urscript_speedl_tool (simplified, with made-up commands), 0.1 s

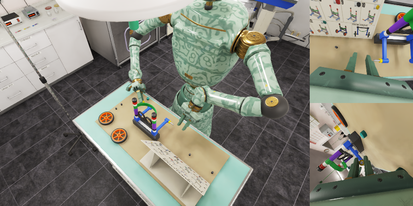R -104 894 721, 23 27 -93, 32 88 34, 15. L 126 829 499, -42 85 -31, -60 0 80, 27. Base. Camera 958, -2 78 62, 100 2 0

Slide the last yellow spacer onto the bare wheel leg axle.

right: speedl(in_tool([-0.042, -0.008, 0.065, 0.00, 0.00, 0.00]), a=5)
right: rq_move(255)
left: speedl(in_tool([0.000, 0.000, 0.000, 0.00, 0.00, 0.00]), a=5)
left: rq_move(193)
set_base([0.000, 0.000, 0.00])
